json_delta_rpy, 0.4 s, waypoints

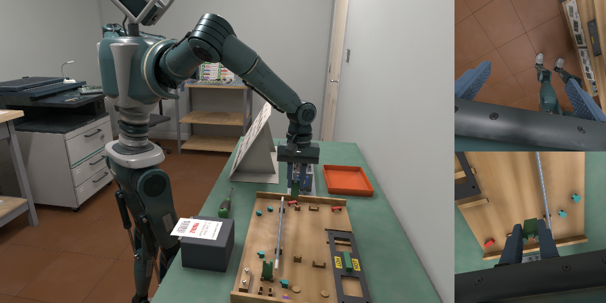R 207 -612 128, -1 0 -100, -64 77 0, 21. L 367 327 270, 0 0 -100, 0 -100 0, 110. Base. Camera -447 -1125 532, 58 73 -35, 78 -62 -1

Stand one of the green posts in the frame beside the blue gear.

{"right": {"position": {"x": 129.7, "y": 73.6, "z": -5.1}, "rotation": {"roll": 0.1, "pitch": -0.2, "yaw": -0.1}, "grip": 0.00}, "left": {"position": {"x": 0.2, "y": 0.2, "z": 0.2}}, "base": {"forward": 0.1, "left": 0.1, "turn_left": 0.0}}
